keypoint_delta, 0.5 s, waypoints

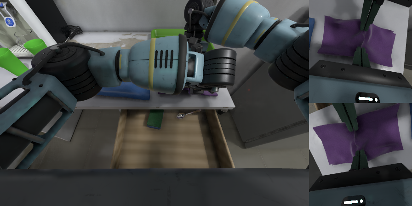R 141 340 384, -2 96 -30, -100 0 5, 2. L 139 337 305, 2 83 56, 100 0 -5, 2. Base. Head 0 57. Camera 500, 0 84 54, 100 0 0

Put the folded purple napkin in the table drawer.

R499500500541500498463500502 L500500500536500499462499502 B500500500 E499499
